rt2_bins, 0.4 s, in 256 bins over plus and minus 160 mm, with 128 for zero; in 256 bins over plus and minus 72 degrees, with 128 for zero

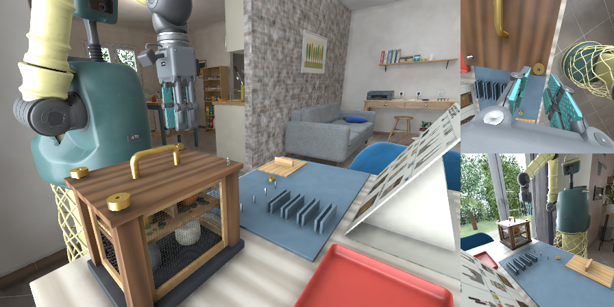R 621 -173 258, 0 0 -100, -95 32 0, 36. Base. Camera 970 -546 328, -49 82 -29, 86 50 -3

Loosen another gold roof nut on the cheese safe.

0 124 117 108 128 127 116 173 128 128 128
